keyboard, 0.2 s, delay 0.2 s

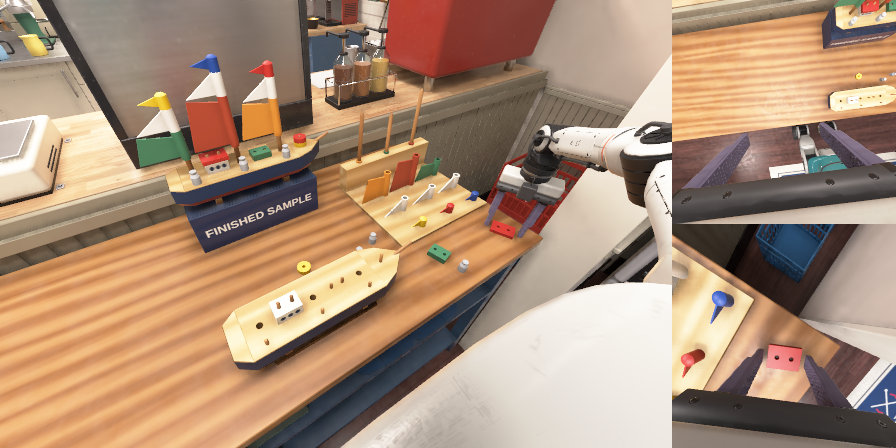R 471 539 549, 0 100 -1, 83 0 -56, 75. L -422 31 81, 0 100 0, 84 0 53, 128. Base. Head -32 44. Camera 548, 0 69 72, 100 0 0

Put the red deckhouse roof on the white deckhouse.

R> x40
